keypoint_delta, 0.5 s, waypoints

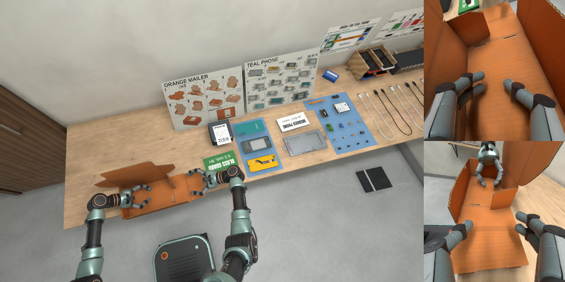R -131 1033 215, -90 43 -7, -17 -21 96, 72, tips 0 -45 146, 12 44 147, -12 44 147. L -359 1070 164, 67 69 26, 9 27 -96, 31, tips 0 24 144, 12 -24 147, -12 -25 147. Base. Camera 1094, -3 92 39, 100 3 0

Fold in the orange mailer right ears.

R500471413537563575550559521t500512500i500486500m500487500 L500511499498504495497498509t500508504i500500500m500500500 B500500500
